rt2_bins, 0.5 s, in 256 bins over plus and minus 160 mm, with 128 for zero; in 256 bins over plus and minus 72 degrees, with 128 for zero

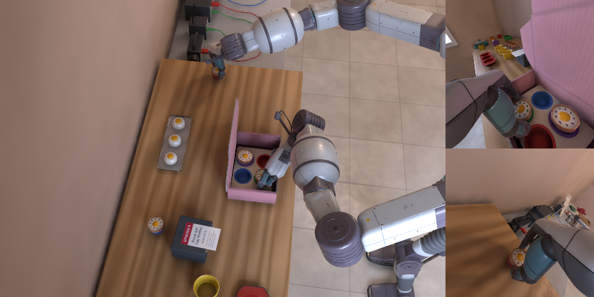R 897 -440 45, -1 0 -100, 48 -88 -1, 29, tips 22 23 153, 22 91 154, 9 54 84. L 672 39 50, 33 -9 -94, -28 -96 -1, 41, tips 22 -16 153, 22 -100 155, 9 -54 92. Base. Camera 696 956 1582, 7 -55 -83, -99 -12 -1

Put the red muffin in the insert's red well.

0 117 141 190 128 128 128 227 128 128 128 128 128 128 128 129 127 124 140 191 128 128 127 167 128 128 128 128 128 128 128 128 128 128 128 128
